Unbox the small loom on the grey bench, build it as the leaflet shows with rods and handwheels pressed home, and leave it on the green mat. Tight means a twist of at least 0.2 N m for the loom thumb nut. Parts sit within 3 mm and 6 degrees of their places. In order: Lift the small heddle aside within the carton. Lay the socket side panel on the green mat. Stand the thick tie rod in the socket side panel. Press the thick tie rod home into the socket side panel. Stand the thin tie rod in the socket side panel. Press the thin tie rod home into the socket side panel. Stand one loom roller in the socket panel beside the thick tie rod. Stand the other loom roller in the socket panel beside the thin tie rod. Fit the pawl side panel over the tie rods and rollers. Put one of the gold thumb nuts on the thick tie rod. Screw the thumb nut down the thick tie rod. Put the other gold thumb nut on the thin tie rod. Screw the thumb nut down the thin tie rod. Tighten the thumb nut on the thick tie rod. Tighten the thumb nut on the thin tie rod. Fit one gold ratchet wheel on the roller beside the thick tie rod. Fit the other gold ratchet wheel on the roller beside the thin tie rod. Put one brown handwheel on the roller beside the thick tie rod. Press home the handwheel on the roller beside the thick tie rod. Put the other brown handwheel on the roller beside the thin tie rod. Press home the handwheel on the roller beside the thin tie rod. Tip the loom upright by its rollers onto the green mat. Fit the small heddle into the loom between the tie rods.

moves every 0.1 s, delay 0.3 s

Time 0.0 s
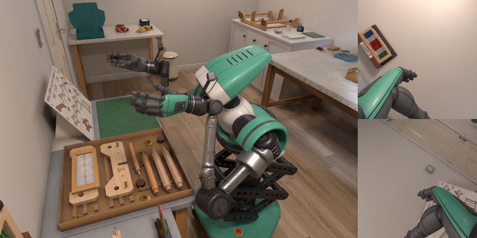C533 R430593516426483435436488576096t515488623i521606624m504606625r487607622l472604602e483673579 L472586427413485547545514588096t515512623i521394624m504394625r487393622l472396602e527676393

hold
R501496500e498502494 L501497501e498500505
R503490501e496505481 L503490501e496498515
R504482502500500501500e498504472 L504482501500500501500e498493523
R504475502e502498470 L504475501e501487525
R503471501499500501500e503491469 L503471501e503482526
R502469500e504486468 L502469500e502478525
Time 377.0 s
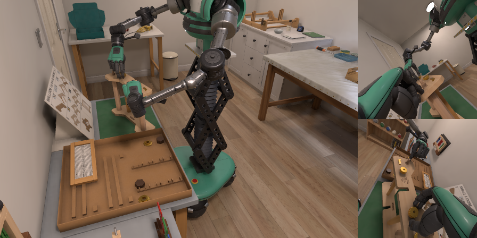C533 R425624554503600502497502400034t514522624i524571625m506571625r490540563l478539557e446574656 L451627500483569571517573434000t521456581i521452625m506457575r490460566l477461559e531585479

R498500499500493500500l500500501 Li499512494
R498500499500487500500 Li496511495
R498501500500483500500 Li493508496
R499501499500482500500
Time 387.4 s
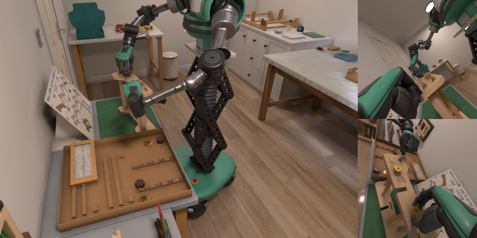C533 R433625557502600501459502409018t514532623i524565625m506565624r490540563l479540557e448573663 L451628500483569571517573434000t521456581i517452624m506457575r490460566l477461559e530585479

R499500499501519501500t510528489i497485495m499486494l500500498
R499500499500519500500t511530487i497484494m499485493r500501498l500501498
R499500498500519500500i497483494m500488495l500501498e499504489
R499500498501519500500t512529487r499501498 Li504517492
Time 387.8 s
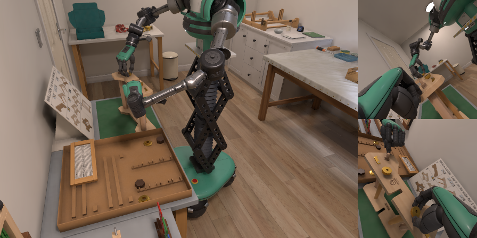C533 R433625557502600501436502423017t510532623i524564625m506564624r491540559l479540554e448576660 L451628500483569571517573434000t521456581i517452625m506457575r490460566l477461559e530585479

R500499498501514501500l500501499
hold
R499500498t515529488m499488495r500502499
hold
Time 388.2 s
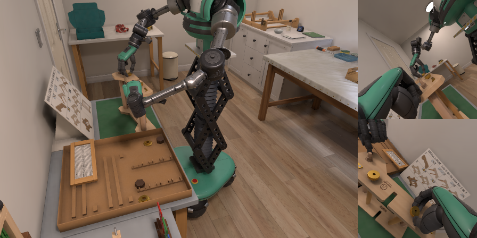C533 R433625557503600501419503442015t509533623i525564625m507562624r490541557l478541552e448578656 L451628500483569571517573434000t521456581i517452624m506457575r490460566l477461559e530585479

hold
R499500497500495499500t516529487i496483494
R500499497500490499500t513523491i497487495m499491496
R499499498500492499500t504508498i499495499m500497499
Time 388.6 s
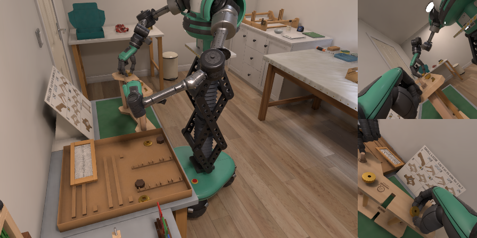C533 R433625557502600501417502444015t509533623i525564625m506562624r490543556l478542551e448578656 L451628500483569571517573433000t521456581i517452624m506457575r490460566l477461559e530585479

Rt499500500i500501500m500501500
Rt499499500i500501500m500502500
R500500498t500499500i500502500m500502500
Rt500499499i500502500m500502500
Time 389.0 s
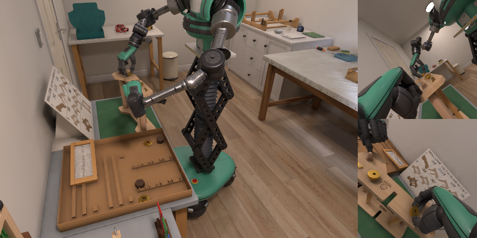C533 R433624557503600501423503436017t510531623i525564625m506562624r490543556l478542551e448577658 L451627500483569571517573433000t521456581i517453624m506457575r490460566l477461559e530585479

Rt501494500i500505500m500506501r500499501l500499501
Rt504492500i499505500m500507501r500499502l500500503
Rt505494501i499503500r500498506l501498505
Ri499501500m500501501r500499504l500499503
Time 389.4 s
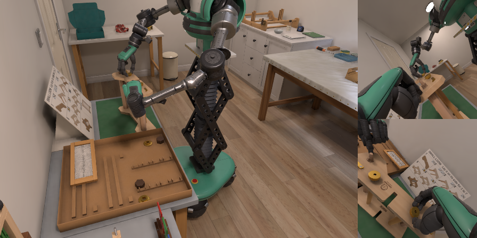C533 R433624557503600501423503436023t509529623i525567625m506566624r490543556l478542551e448577658 L451627500483569571517573434000t521456581i517453624m506457575r490460566l477461559e530585479

Rt502500501l501498503
Rr500500502l501499503
Rm500501500
Rt501500500m500501500r500500502l500500502
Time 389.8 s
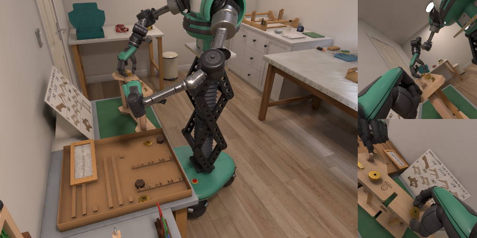C533 R433624557503600501423503436035t514522624i524571625m506571625r490541561l478540556e448577657 L451627500483569571517573434000t521456581i517453624m506457575r490460566l477461559e530585479

Rr500500502
R499499498r500500502l500500501
R499491498501498500500r500500502 Li504516493
R499482497501495500500
R501480494500490500500
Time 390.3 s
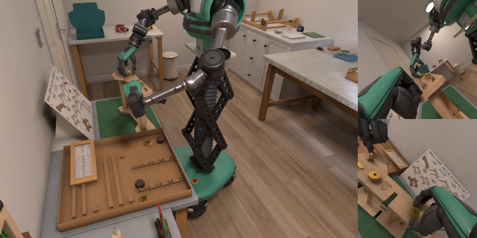C533 R433624557503600501423503436034t515522624i524571625m506572626r490541564l478539559e448577657 L451627500483569571517573434000t521456581i517453624m506457575r490460566l477461559e530585479

R503485490499485499500 Li504515493
R505492487500481499500
R506497485500480499500e497493496
R507499484500480500500e496492494
